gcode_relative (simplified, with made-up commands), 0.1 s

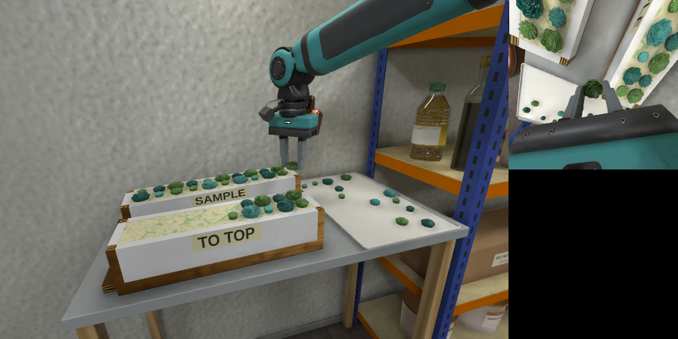R 744 286 140, 0 0 -100, 77 64 0, 34. Camera 184 507 334, 92 -20 -33, -23 -97 -5

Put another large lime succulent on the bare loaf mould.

G91 G1 X-12.1 Y21.3 Z0.3 A0.0 B0.0 C0.0 S32.4
